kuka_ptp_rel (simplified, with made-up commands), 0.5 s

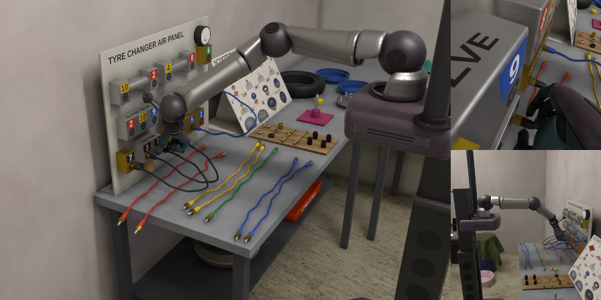R joints 1 92 58 57 72 -76 -15, 705 159 888, 42 17 -89, 1 -98 -18, 11, tips 18 28 106, 18 66 108, 6 44 74, -10 40 65, -22 39 58. Torso joints 848. Base. Camera -173 1310 1616, 44 -78 -45, -87 -50 1

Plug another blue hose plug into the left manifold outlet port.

PTP_REL {A1 6.20, A2 -6.73, A3 -1.46, A4 23.24, A5 -5.90, A6 1.20, A7 5.98}
GRIP(11.9)
SET_little({little_x -0.3, little_y 0.0, little_z 1.5})
SET_torso({t1 -1.7})
